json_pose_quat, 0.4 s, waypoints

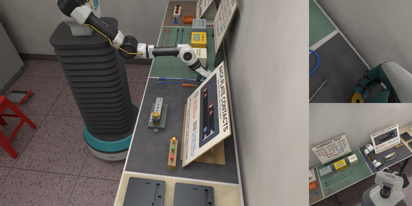R 655 -299 47, -2 -24 -97, 100 -7 0, 22, tips 15 26 124, 24 64 125, 6 62 124, -10 42 56, -22 41 51. Base. Camera 445 -1230 877, -5 70 -71, 100 2 -5
{"arm": {"position": [0.655, -0.299, 0.047], "rotation": [0.084, 0.725, 0.677, -0.090], "gripper": 0.022, "thumb": [0.015, 0.026, 0.124], "index": [0.024, 0.064, 0.125], "middle": [0.006, 0.062, 0.124], "ring": [-0.010, 0.042, 0.056], "little": [-0.022, 0.041, 0.051]}, "base": [0.000, 0.000, 0.000]}

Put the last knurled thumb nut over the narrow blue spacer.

{"arm": {"position": [0.605, -0.285, 0.080], "rotation": [0.087, 0.690, 0.714, -0.085], "gripper": 0.007, "thumb": [0.016, 0.041, 0.120], "index": [0.023, 0.056, 0.123], "middle": [0.005, 0.056, 0.122], "ring": [-0.011, 0.044, 0.055], "little": [-0.021, 0.042, 0.051]}}
